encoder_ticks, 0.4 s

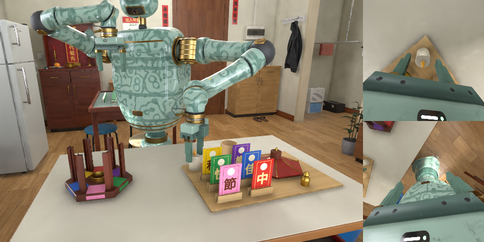R joints 119 15 -78 123 -101 114 -107, 285 -17 336, 0 0 -100, 0 -100 0, 110. L joints 107 81 -127 122 97 -77 -31, 353 386 60, 0 -1 -100, -99 12 0, 62. Torso joints 303. Base. Camera 1059 694 403, -86 -43 -28, -45 89 0
3406,2220,1158,3446,895,3342,831,110,3267,2969,604,3438,3153,1172,1695,62,303,0,0,2048

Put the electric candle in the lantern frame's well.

3406,2220,1158,3446,895,3342,831,110,3261,2966,603,3432,3147,1181,1691,58,303,0,0,2048
